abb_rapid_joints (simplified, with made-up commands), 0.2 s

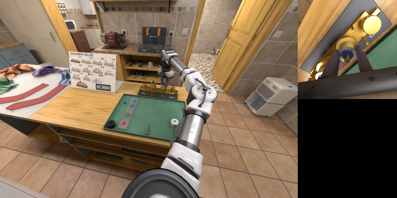R joints 22 100 -88 55 -84 97 67, 899 68 954, 1 0 -100, -54 -84 0, 34. Torso joints 581. Base. Camera 251 21 1380, 72 19 -67, 25 -97 0
MoveAbsJ [22.0,100.0,-87.6,55.3,-83.7,97.2,66.8], v10, fine, tool0;
g_MoveTo 34.5;
Set_torso [581.1];
Set_base [0.0,0.0,0.0];

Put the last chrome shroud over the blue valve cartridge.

g_MoveTo 46.9;
Set_base [0.1,0.0,0.0];
